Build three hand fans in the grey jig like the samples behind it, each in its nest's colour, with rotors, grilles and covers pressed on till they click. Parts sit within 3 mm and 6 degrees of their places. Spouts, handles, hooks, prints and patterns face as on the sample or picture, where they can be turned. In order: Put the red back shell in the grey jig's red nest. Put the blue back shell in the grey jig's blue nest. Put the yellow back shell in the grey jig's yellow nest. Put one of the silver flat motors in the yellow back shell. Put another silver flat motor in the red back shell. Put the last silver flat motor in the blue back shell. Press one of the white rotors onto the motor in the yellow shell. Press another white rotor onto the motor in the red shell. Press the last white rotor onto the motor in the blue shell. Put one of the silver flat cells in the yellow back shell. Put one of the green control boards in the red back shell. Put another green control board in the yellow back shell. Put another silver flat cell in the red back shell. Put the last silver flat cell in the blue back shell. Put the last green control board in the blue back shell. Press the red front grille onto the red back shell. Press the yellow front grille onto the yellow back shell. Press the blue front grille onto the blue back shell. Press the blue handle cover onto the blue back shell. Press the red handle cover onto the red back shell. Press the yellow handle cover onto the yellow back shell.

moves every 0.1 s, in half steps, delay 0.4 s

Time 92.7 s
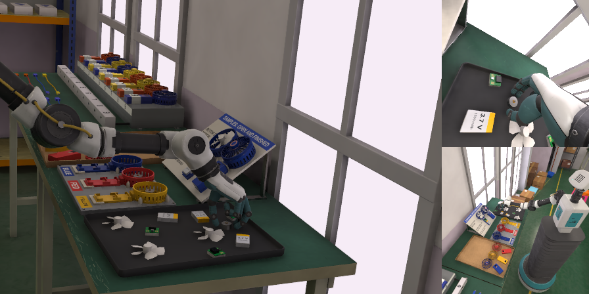C516 R517659619500600500600500506036t515521624i524572625m506572625r490540566l478539560e415600597

Ri500495500m500495500
Rt500504500i500495500m500495500
Rt500503500i500495500m500495500
Rt500503500i500495500m500495500
Rt500504500i500494500m500495500
Rt501500500i500499500m500499500
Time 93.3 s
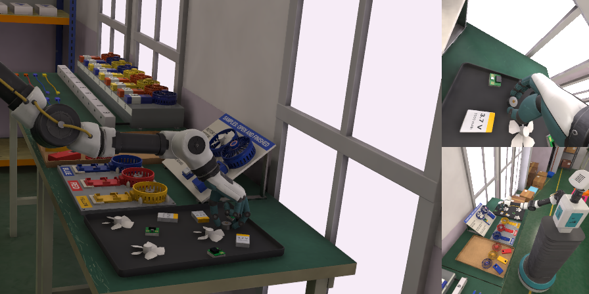C516 R517659619500600500600500506026t515526624i524567625m506567625r490540566l478539560e415600597

Rt501505499i500498499m500498499r500500499
Rt501510497i499497498m500497498r500500497l501500497
R496492501t501511497i499495498m500496498
R495476503500494500500t501511497i499494498m500495498r500500497
R487458509500486500500r500500497l501500498
